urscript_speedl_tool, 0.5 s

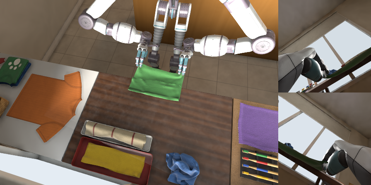R -58 1000 717, -23 43 -87, -10 -90 -41, 0, tips 22 54 151, 29 69 154, 6 63 152. L 216 998 644, -23 42 -88, 11 91 41, 0, tips 17 -54 152, 31 -58 154, 7 -65 156. Base. Camera 1812, -6 89 45, 100 7 0

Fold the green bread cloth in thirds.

speedl(in_tool([-0.001, 0.047, -0.010, 0.00, 0.00, 0.00]), a=5) # right
rq_move(255) # right
set_thumb([0.000, 0.000, 0.000]) # right
set_index([0.000, 0.000, 0.000]) # right
set_middle([0.000, 0.000, 0.000]) # right
speedl(in_tool([-0.001, -0.049, -0.010, 0.01, 0.00, 0.00]), a=5) # left
rq_move(255) # left
set_thumb([0.000, 0.000, 0.000]) # left
set_index([0.000, 0.000, 0.000]) # left
set_middle([0.000, 0.000, 0.000]) # left
set_base([0.000, 0.000, 0.000])
